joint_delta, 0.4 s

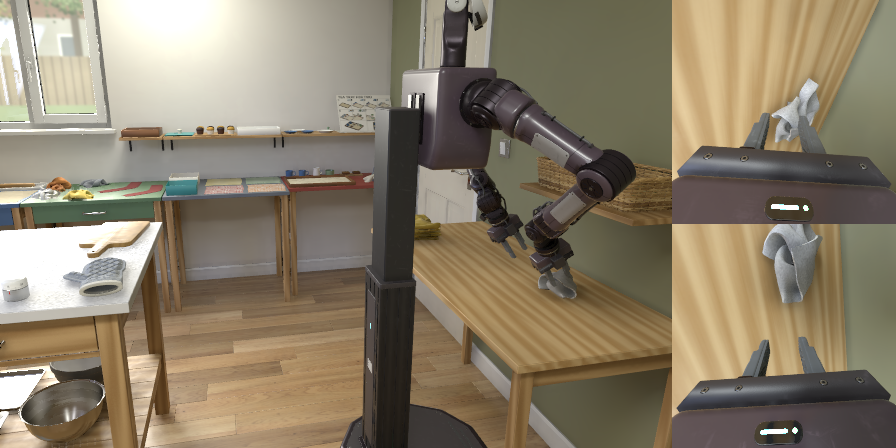R joints 47 51 -108 111 3 -50 15, 392 -127 109, 53 15 -83, 85 -10 52, 40. L joints 66 42 -127 112 -3 -52 34, 395 106 120, 53 -15 -83, 85 8 52, 40. Torso joints 931. Base. Camera -589 -1359 676, 21 94 -27, 98 -22 0

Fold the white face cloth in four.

R500499500499501501500500 L494477503488490482432492 B500500500
